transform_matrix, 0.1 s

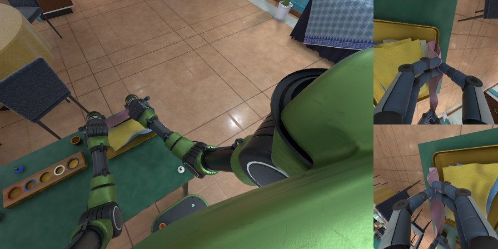R 721 -81 118, 45 0 -90, -90 0 -45, 0, tips 0 -10 143, 12 1 145, -12 0 145. L 720 110 118, 45 0 -89, 89 0 45, 0, tips 0 14 142, 12 0 141, -12 4 144. Base. Head -32 60. Camera 91 -35 902, 42 -27 -87, -53 -85 0
right matrix: 0.001 -0.895 0.445 0.721 -1.000 -0.003 -0.003 -0.081 0.004 -0.445 -0.895 0.118; gripper: 0.000; thumb: 0.000 -0.010 0.143; index: 0.012 0.001 0.145; middle: -0.012 0.000 0.145
left matrix: -0.004 0.893 0.451 0.720 1.000 0.003 0.001 0.110 0.000 0.451 -0.893 0.118; gripper: 0.000; thumb: 0.000 0.014 0.142; index: 0.012 0.000 0.141; middle: -0.012 0.004 0.144
base: 0.000 0.000 0.000
head: -0.559 1.047

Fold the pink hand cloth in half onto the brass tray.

right matrix: 0.001 -0.883 0.469 0.711 -1.000 -0.002 -0.001 -0.081 0.002 -0.469 -0.883 0.101; thumb: 0.000 0.009 0.132; index: 0.012 -0.015 0.136; middle: -0.012 -0.016 0.137
left matrix: -0.004 0.883 0.469 0.710 1.000 0.006 -0.002 0.110 -0.004 0.469 -0.883 0.101; thumb: 0.000 -0.001 0.135; index: 0.012 0.006 0.138; middle: -0.012 0.018 0.137
head: -0.557 1.047
